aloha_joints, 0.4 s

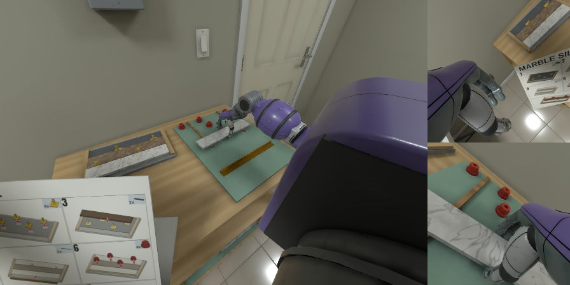R joints 29 58 14 91 54 -65 5, 488 -526 29, 1 -1 -100, 98 -19 2, 53, tips 15 15 124, 24 83 126, 6 83 125, -10 40 65. L joints 147 30 -75 38 87 -116 -17, 559 292 423, -37 21 -91, -79 44 42, 30, tips 15 -24 125, 23 -69 125, 6 -69 125, -10 -40 66. Torso joints 392. Base. Head -49 41. Camera 155 -63 459, 50 -56 -66, -75 -66 0
[2.571, 0.516, -1.313, 0.669, 1.524, -2.016, -0.300, 0.31, 0.015, -0.024, 0.125, 0.023, -0.069, 0.125, 0.006, -0.069, 0.125, -0.010, -0.040, 0.066, 0.500, 1.020, 0.250, 1.593, 0.950, -1.126, 0.084, 0.55, 0.015, 0.015, 0.124, 0.024, 0.083, 0.126, 0.006, 0.083, 0.125, -0.010, 0.040, 0.065, 0.392, 0.000, 0.000, 0.000, -0.847, 0.721]

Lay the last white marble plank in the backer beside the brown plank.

[2.571, 0.519, -1.313, 0.673, 1.525, -2.017, -0.299, 0.31, 0.015, -0.024, 0.125, 0.023, -0.069, 0.125, 0.006, -0.069, 0.126, -0.010, -0.040, 0.066, 0.506, 1.046, 0.268, 1.615, 0.969, -1.160, 0.098, 0.39, 0.017, 0.049, 0.116, 0.023, 0.065, 0.124, 0.006, 0.065, 0.121, -0.010, 0.040, 0.061, 0.392, 0.000, 0.000, 0.000, -0.845, 0.721]
